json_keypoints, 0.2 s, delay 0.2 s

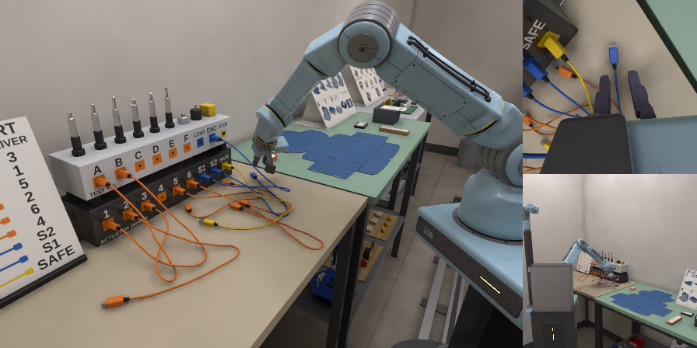R 530 -418 930, 13 -49 -86, -97 -25 -1, 24. Base. Camera 733 525 1325, -20 -89 -41, -98 22 1
{"arm": {"points": [513.7, -359.4, 1033.7, 550.9, -412.6, 930.4, 508.7, -423.7, 930.1]}, "base": [0.0, 0.0, 0.000]}

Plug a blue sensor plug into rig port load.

{"arm": {"points": [523.1, -369.8, 1011.5, 557.5, -424.6, 908.1, 514.8, -433.8, 908.0]}, "base": [0.1, 0.0, -0.001]}
